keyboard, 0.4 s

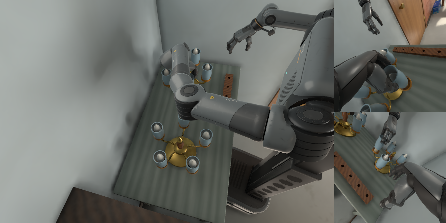R 338 768 847, 0 100 1, -100 0 -3, 76, tips 16 0 124, 28 93 125, 6 93 124, -13 40 66. L 51 805 688, 1 100 -1, -79 0 -62, 45, tips 17 -14 123, 26 -76 125, 6 -75 124, -14 -42 57. Base. Camera 1018, -7 86 51, 100 8 0

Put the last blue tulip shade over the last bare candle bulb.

L> f11 w1 x15
